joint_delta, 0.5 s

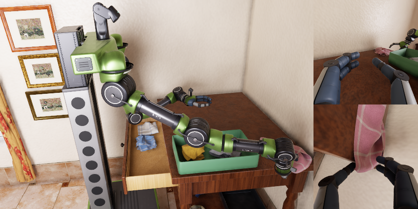R joints 24 56 33 17 -79 -60, 829 -409 777, 72 49 -50, 41 29 86, 46, tips 0 -31 145, 12 32 147, -12 32 147. L joints 10 4 109 86 -86 18, 612 104 891, 82 -57 2, -57 -82 -8, 30, tips 0 24 146, 12 -23 147, -12 -23 147. Torso joints 428. Base. Camera 115 -1173 1542, 12 89 -43, 99 -16 -5

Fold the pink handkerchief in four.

R500502523499476508502t500498500i500500500m500500500 Lt500500500i500500500m500500500 B500500500
